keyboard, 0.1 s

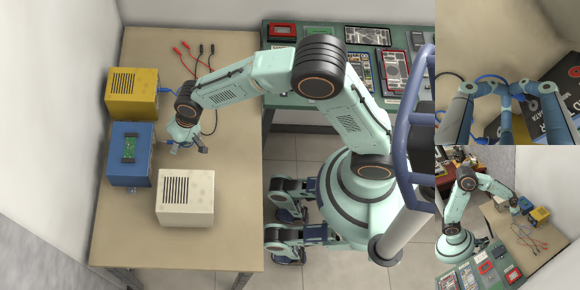R -85 1155 543, -18 98 -2, -98 -18 -13, 1, tips 0 -7 131, 8 5 133, -8 2 132. Base. Camera 1995, 2 91 42, 100 -3 0

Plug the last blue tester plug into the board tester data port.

> a2 w1 x1
